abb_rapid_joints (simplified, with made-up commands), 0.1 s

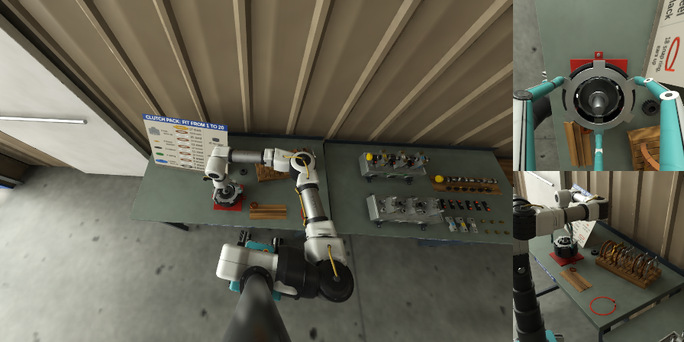R joints 84 -10 -98 82 -95 83 -65, 341 247 118, 0 0 -100, 93 -38 0, 152, tips 0 -81 199, 71 42 200, -72 43 200. Torso joints 464. Base. Camera 39 11 1117, 42 8 -91, 20 -98 0
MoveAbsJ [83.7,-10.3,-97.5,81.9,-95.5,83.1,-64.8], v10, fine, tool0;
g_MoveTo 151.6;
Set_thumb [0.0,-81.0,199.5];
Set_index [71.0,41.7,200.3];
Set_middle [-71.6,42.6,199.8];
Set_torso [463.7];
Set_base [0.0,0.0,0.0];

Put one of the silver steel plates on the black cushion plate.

MoveAbsJ [82.7,-10.4,-98.4,81.2,-96.0,82.3,-65.2], v40, fine, tool0;
g_MoveTo 136.6;
Set_thumb [0.0,-58.9,202.3];
Set_index [41.2,25.2,203.3];
Set_middle [-41.5,24.3,203.2];
Set_base [0.1,0.1,0.0];
